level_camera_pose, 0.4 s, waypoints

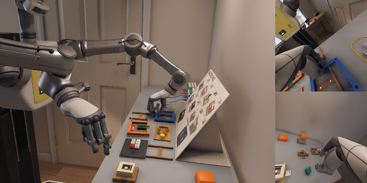R -89 318 508, 28 94 -18, 66 -32 -68, 19, tips 15 26 134, 16 76 136, 7 47 80, -11 44 71. L 111 461 1082, 0 100 0, 98 0 -21, 6, tips 17 -39 134, 25 -61 135, 6 -60 135, -11 -44 65. Base. Camera 481, 1 30 95, 100 -2 0
R478579377528594482566468432019t500500500i500500500m500500500r500500500 L528615520500600500598500479006t500500500i500500500m500500500r500500500 B500500500

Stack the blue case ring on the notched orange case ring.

Rt500499500 L528613520500600500598500479000t501480492i498510496m499510495r500499496
